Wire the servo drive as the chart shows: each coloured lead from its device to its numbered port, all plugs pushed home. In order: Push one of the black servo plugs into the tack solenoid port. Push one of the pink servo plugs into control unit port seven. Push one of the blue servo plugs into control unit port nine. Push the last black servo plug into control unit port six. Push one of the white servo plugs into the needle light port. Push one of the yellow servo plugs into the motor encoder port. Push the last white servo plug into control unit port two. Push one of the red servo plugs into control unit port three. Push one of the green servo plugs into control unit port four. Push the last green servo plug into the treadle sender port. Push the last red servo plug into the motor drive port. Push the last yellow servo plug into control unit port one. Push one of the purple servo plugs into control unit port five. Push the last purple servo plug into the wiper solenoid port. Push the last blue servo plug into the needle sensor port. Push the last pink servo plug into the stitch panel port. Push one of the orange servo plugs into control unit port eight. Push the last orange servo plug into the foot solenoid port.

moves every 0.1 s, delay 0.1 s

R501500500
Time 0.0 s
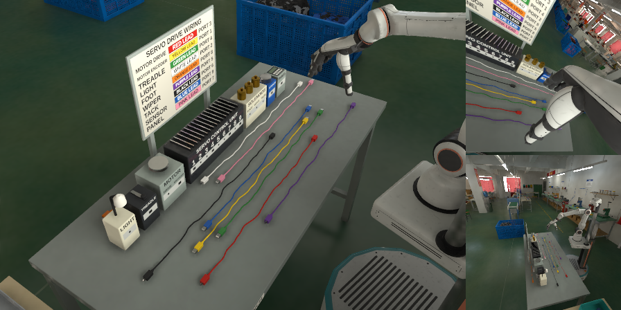C542 R585701570500600501435499576136t521485675i530648677m506649678r482650673l460647646e674616468

Ri499500500m500498500
Ri497500500m500473498r500485502l500497502
Ri494500500m501437479r501441491l502469509
Ri493500499m502422446r502416458l509424494
R500499500m503444439r503429424l511413454
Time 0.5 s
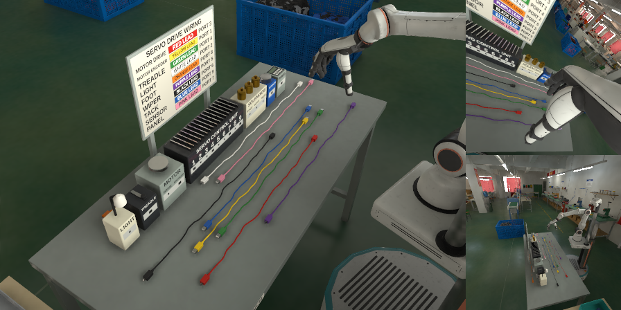C542 R586701570500600501435499576119t521485675i525648677m506601667r483609671l461627654e674616468

Rm502477456r501467433l506445432
Rm501495483r501494465l502484452
Rm500498491r501500492l499503479
R501500500i499501500m500500494r501501498l501501494
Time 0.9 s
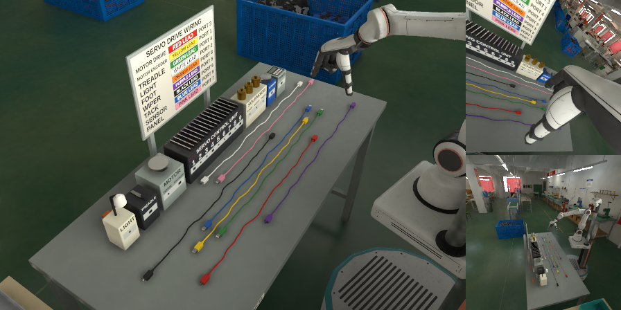C542 R585701570500600501435499576097t521484675i522643678m509562612r485557596l469554590e674616468

R507502505499501500500t500506501i499496500m500500495l501501495
R517505512498502499500t500511501i500490500
R527509520496503498500t500513501i500488500
R535512526494504497500t500513500i500489500
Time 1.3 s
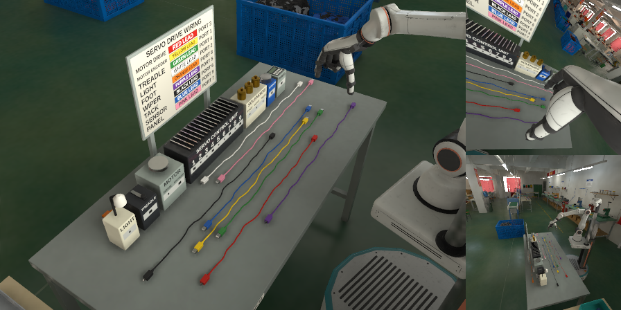C542 R592703575501600497437503577081t522495677i521633678m509562606r486557594l470555585e671616470

R538513529494504497500t500512500i500488500
R539513530494504498500t500513500i500488500
R540513530494503499500t500513500i500489500
R541514531495503499500t500512500i500488500
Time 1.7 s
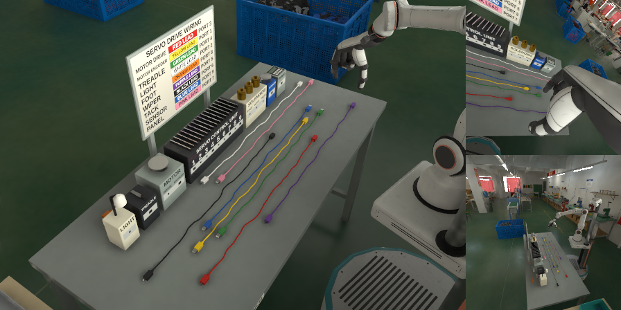C542 R609709587503599487441512580058t522511677i521619678m509562606r486557594l470555585e665615478

R541514530495503500500t500511500i500488500
R540513529495503501500t500510500i500488500
R540513529496503502500t500510500i500488500
R540513528497502503500t500509500i500495500
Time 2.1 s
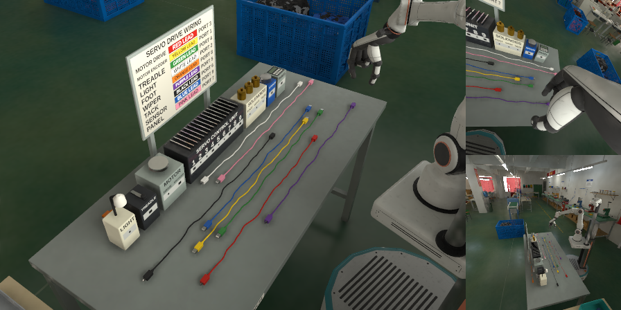C542 R624714598501598480444517581040t522522677i522606678m509562606r486557594l470555585e663616489

R542514529498501503500t500510500i500495500
R541514529499501504500t500501500i500495499r500500499
R541514528500501505500t500510498i501484497m500500497r500500496l500501497
R540513527501501505500t500503500i500499500m500501500r500499500l501500500
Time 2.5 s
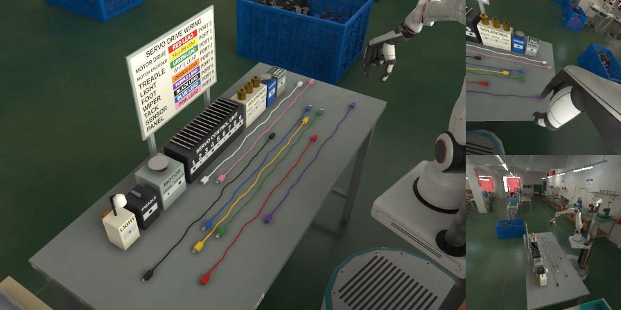C542 R644721613493597476444516581026t522531676i522596677m509561605r486557593l470556584e666620507

R541513527502501505500t500508499i500495499m500500499r500500499l501500499
R541513527502500505500t500498501i499507501m500500502r500500502l500499502
R541513527504500506500m500500501l500500501
R540513527505500506500i499505501
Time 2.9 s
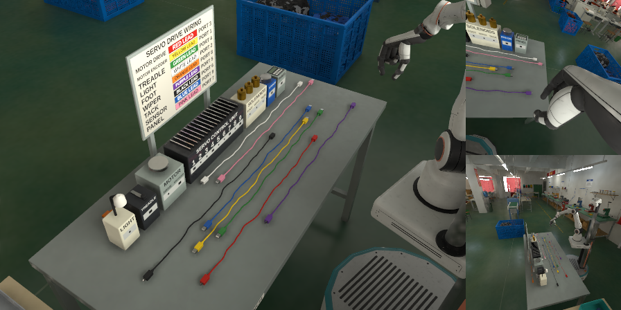C542 R661727626485596479442509581023t522535676i522597677m509562605r486557593l470555585e674626521

R536512523505499505500t500499500
R527509517505499503500
R516505510504500502500
R506501503
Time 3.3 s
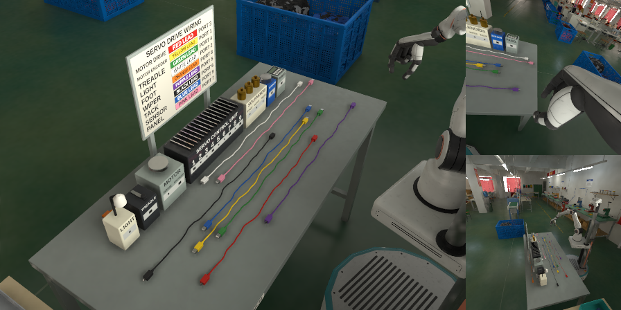C542 R673731635479596484441500581025t522534676i522599678m509562605r486557594l470555585e681632530

hold
hold
hold
hold
hold
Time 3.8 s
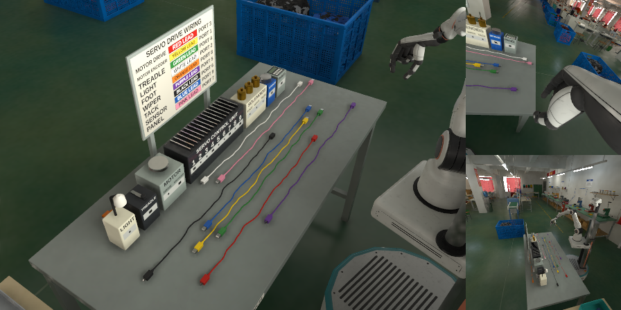C542 R674732635479597485441500581025t522534676i522599678m509562605r486557594l470555585e681632529

R499498498
hold
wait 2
B500503501
B502510504
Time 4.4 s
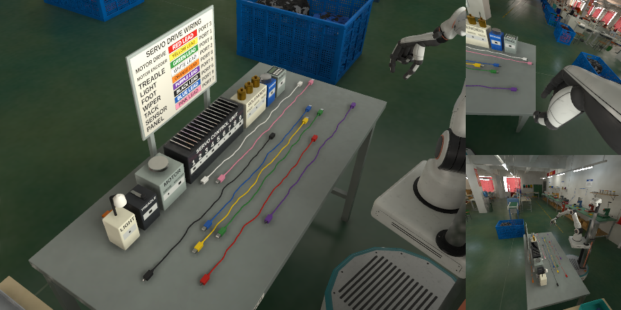C542 R673731634479597485441500581025t522534676i522599678m509562605r486557594l470555585e681632529

B503520509
B504530513
B505540517
B507547520
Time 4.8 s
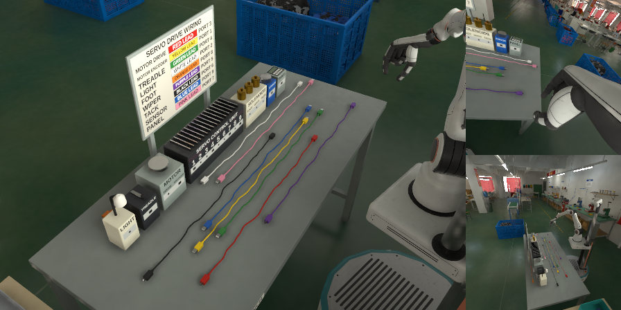C542 R660731629479596484439500579025t521534676i522599678m509562605r486557594l470555585e668632522

B508553523
B508559526
B508563528
B508566529
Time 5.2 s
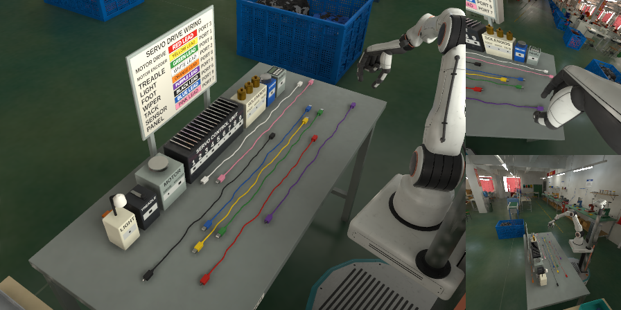C542 R632731616480597483434500575025t521534676i522599678m509562605r486557594l470555585e650632512

B508567529
B509566529
B509565528
B508561526
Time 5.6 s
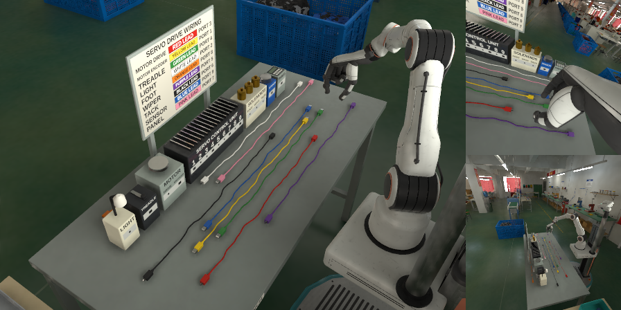C542 R595731595482597481428500569025t522534676i522599678m509562605r486557594l470555585e622632493

B507556525
B507548521
B506541518
B505532514
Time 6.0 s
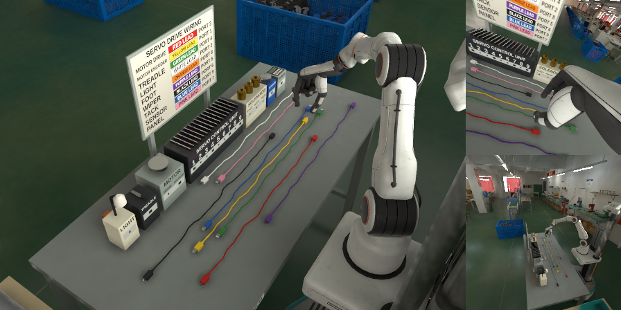C542 R563731572484597480422500563025t522534676i522599678m509562605r486557594l470555585e596632471

B503524511
B502514506
hold
hold
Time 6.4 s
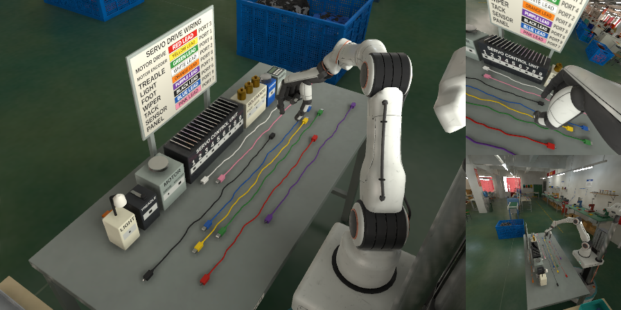C542 R552731564485597480421500561025t522534676i522599678m509562605r486557594l470555585e590632466

hold
hold
hold
R500485499499501500500
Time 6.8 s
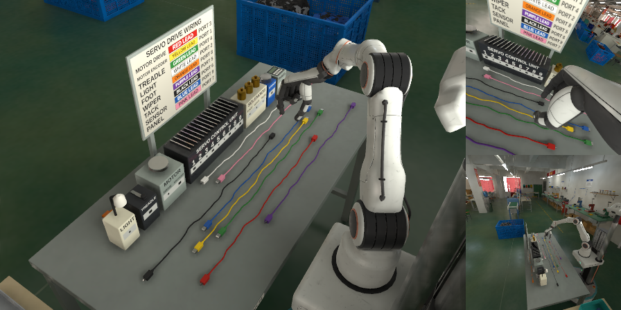C542 R553731565484597479421500561025t522534676i522599678m509562605r486557594l470555585e590632466

R499474500496503499500
R498477502492506498500
R497490504487509498500
R496499504485511497500
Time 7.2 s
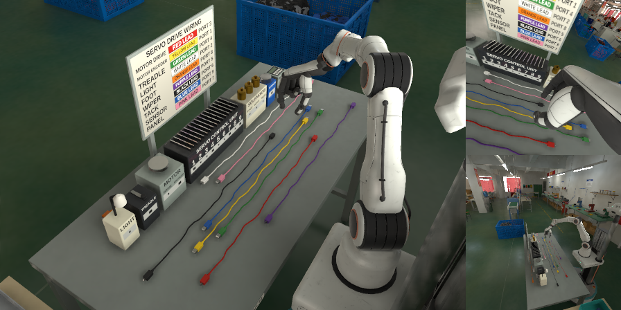C542 R552724565484595474424505565025t522534676i522599678m509562605r486557594l470555585e590632466

R496504504485512496500
R496505503487512496500
R497506503488512496500
R497506503488513495500
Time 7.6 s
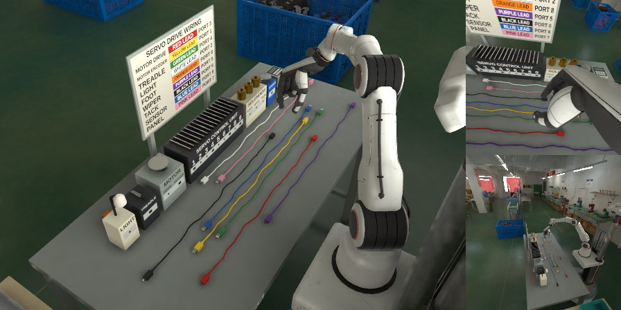C542 R550725566482587455439526575025t522534676i522599678m509562605r486557594l470555585e588638473

R497506503488513494500
R496505503489513494500
R497505502490513494500
R498505502491513494500
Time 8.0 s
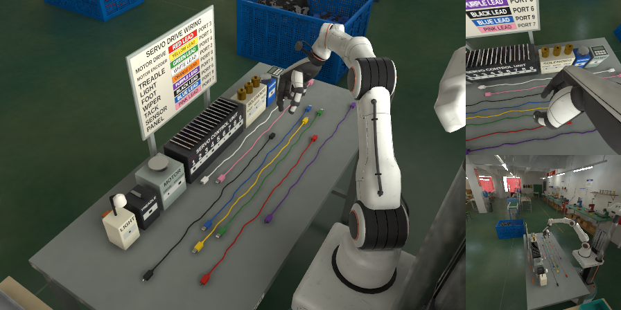C542 R549727568479581445456543579025t521534676i522599678m509562605r486557594l470555585e586642477

R497505502491514493500
R497505501491514493500
R497505501491514493500
R498505501492514492500
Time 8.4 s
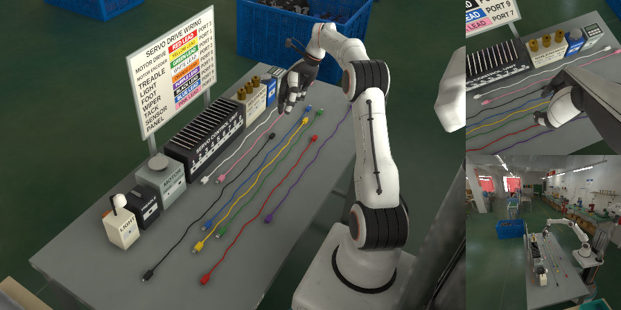C542 R547730568473573438480559578025t522534676i522599678m509562605r486557594l470555585e583646481

R498505501492514492500
R497504501493514492500
R498505501494514492500
R498504500494515491500
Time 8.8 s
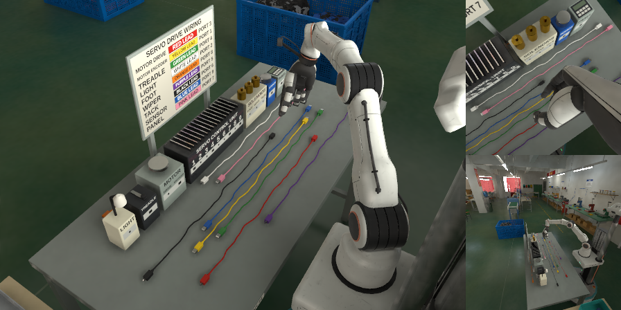C542 R546732570467569436506569572025t522534676i522599678m509562605r486557594l470555585e581649484

R498504500495515491500
R497504500495514491500
R497504500495515491500
R498504500496515491500
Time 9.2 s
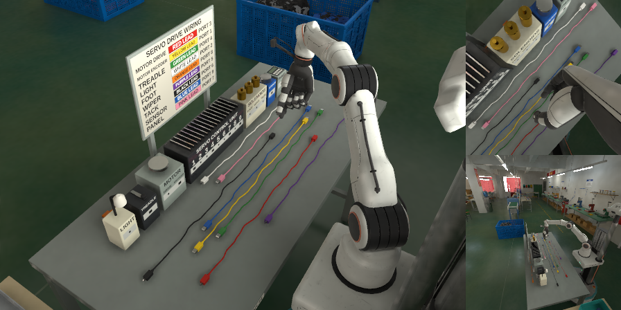C542 R545734570462569439528572564025t522534676i522599678m509562605r486557594l470555585e579651485

R498503499497515490500
R497504499497515490500
R497504499498515490500
R497503499498514490500
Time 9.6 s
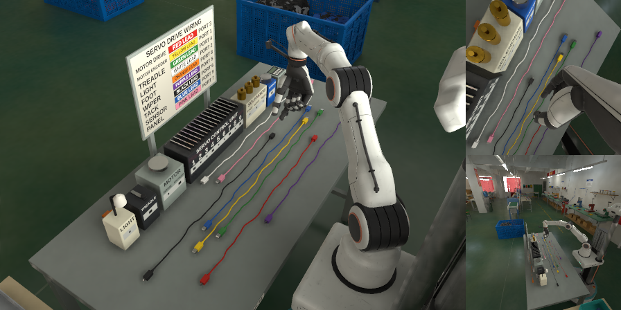C542 R544736571457572445552569550025t522534676i522599678m509562605r486557594l470555585e576653485

R497502499499514490500
R497503499500515490500
R496503499500515489500
R497503499500514489500
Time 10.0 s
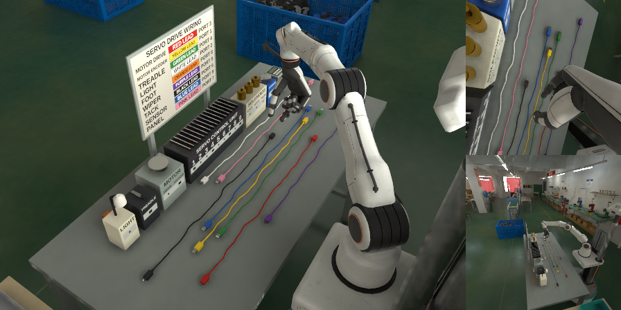C542 R542739572457579456574559532025t522534676i522599678m509562605r486557594l470555585e571655486

R497503499501514490500
R496503498502515490500
R496503498502515489500
R495503498503514489500
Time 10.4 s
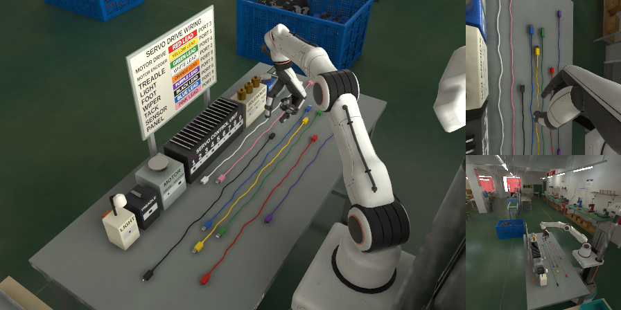C542 R541741573460585466586547517025t522534676i522599678m509562605r486557594l470555585e568656486

R496503498504514489500
R496503498504514489500
R496503498505514489500
R495503498506513489500
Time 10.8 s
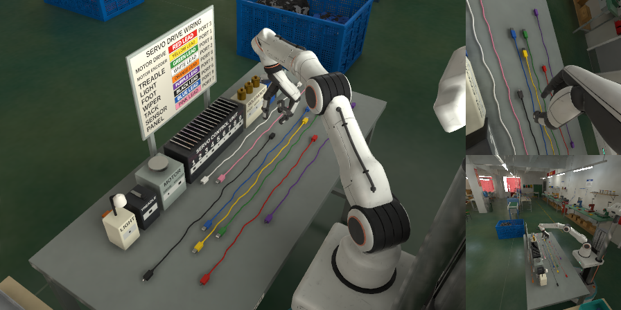C542 R539743573468593479595532498025t522534676i522599678m509562605r486557594l470555585e563658486

R495503498506514489500
R495504499506513490500
R496504498507513490500
R495503498508513490500
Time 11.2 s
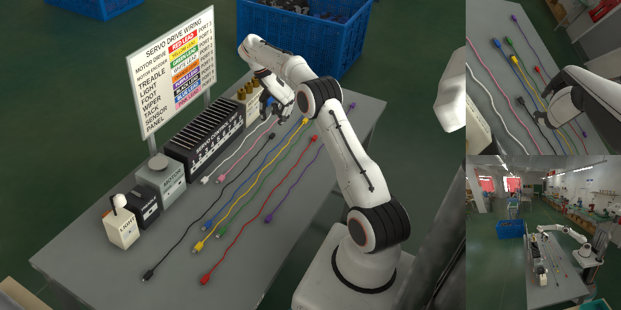C542 R538745574481598494596518480025t522534676i522599678m509562605r486557594l470555585e558661486

R495504498508512490500
R495505498509512490500
R495506498510512490500
R495511498510512490500
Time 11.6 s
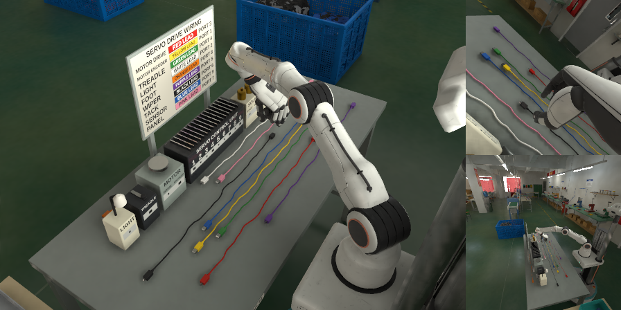C542 R536747575496599509593507463025t522534676i522599678m509562605r486557594l470555585e552665485

R496518499509511491500
R497525499507507494500
R499526499504504497500
R500516498
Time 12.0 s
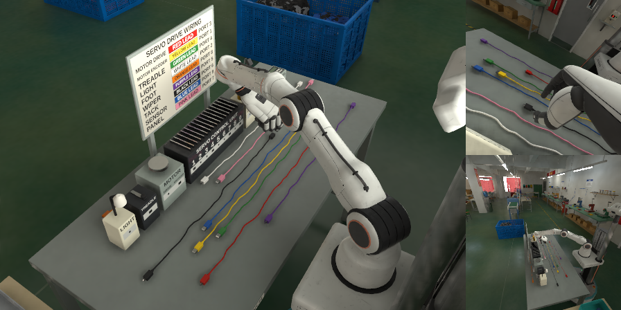C542 R535755575511597522586502449025t522534676i522599678m509562605r486557594l470555585e547672486

hold
hold
hold
R503504502500499500500t500502500i500497500
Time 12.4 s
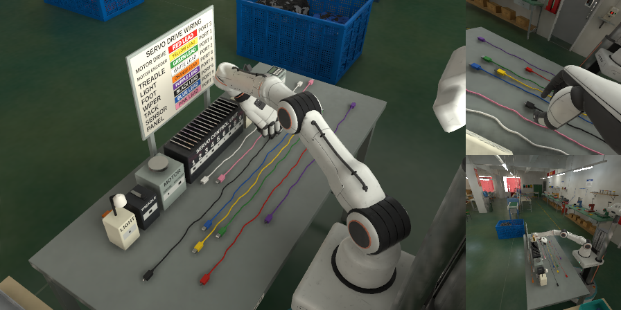C542 R535759575512597523586502448025t522534676i522599678m509562605r486557594l470555585e547674486

R505508506t500505500i500495500
R505510507500499500500
R505510506500498500500t500504500i500495500
R505511505t500503500i500495500
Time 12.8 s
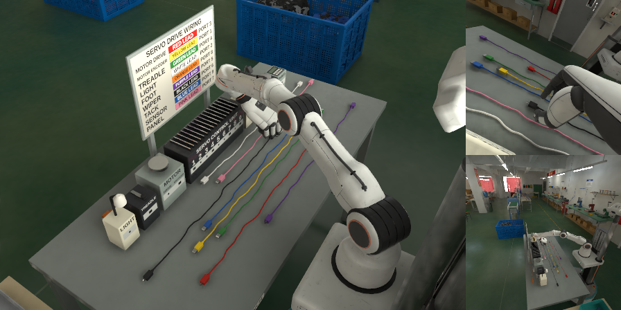C542 R537763578512597523586501450018t522539676i522595678m509562605r486557594l470555585e547678488

R504512504t500503500i500495500
R502511502t500503500
R501509500i500496499l500500499
R500507499t500508498i501491497m500500497r500500497l500501497
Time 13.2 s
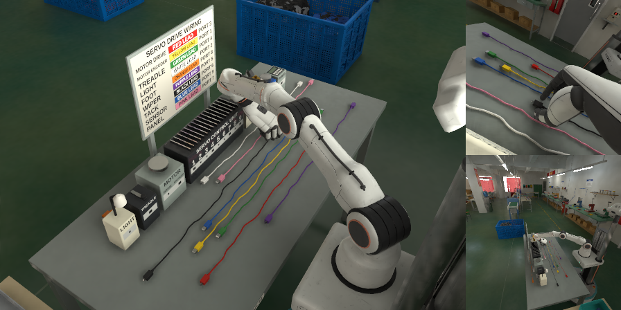C542 R538768579512597523587501450013t522542676i522590678m509562605r486557594l470555585e547681489

R500506498t499500500i500499500m500500501r500499500l501500500
R501506498t500504499i500497499m500500499r500500499l501500499
Rt500507499i501494499m500500496r500501496l501500497
Ri501494499r500500496
